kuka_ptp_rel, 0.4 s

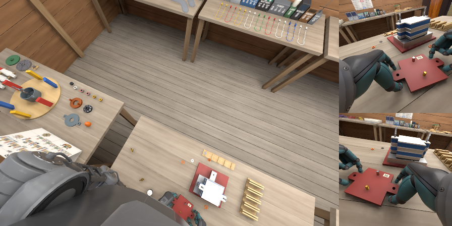R joints -6 42 -119 67 104 73 8, -61 -274 17, 8 43 -90, 98 -18 0, 29, tips 15 16 124, 15 77 125, 6 43 74, -10 40 66. L joints -8 3 -107 56 -64 -55 143, -35 -123 16, -7 -41 -91, -98 17 0, 30, tips 15 -16 124, 15 -77 125, 7 -44 74, -10 -40 66. Torso joints 739. Base. Camera 208 24 996, 30 15 -94, 44 -90 0

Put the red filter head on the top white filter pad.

R: PTP_REL {A1 -0.14, A2 -0.17, A3 0.07, A4 -0.38, A5 -0.06, A6 -0.02, A7 0.20}
R: GRIP(28.4)
R: SET_thumb({thumb_x -0.1, thumb_y 3.3, thumb_z 0.2})
R: SET_index({index_x 0.0, index_y -3.0, index_z 0.3})
L: PTP_REL {A1 -0.01, A2 0.03, A3 -0.01, A4 -0.13, A5 -0.09, A6 0.05, A7 0.16}
L: GRIP(28.5)
L: SET_thumb({thumb_x 0.3, thumb_y -2.9, thumb_z 0.8})
L: SET_index({index_x 0.0, index_y 2.0, index_z 0.0})
